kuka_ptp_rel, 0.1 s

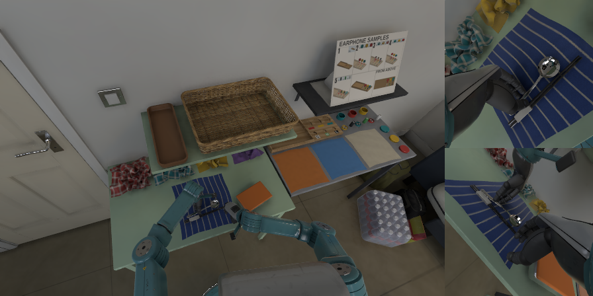R joints 39 31 -61 117 12 -80 54, 448 -94 52, 0 -1 -100, 98 21 0, 36, tips 15 21 124, 21 72 125, 4 72 126. L joints 68 6 -73 57 52 -79 48, 534 40 26, -50 2 -87, -87 2 50, 13, tips 15 -32 124, 22 -61 125, 5 -60 125. Torso joints 279. Base. Camera 156 110 1095, 53 -23 -81, -32 -95 6

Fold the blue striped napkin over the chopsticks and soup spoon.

R: GRIP(36.0)
L: GRIP(16.3)
L: SET_index({index_x -1.0, index_y 0.4, index_z -0.1})
L: SET_middle({middle_x -1.0, middle_y -1.0, middle_z -0.3})
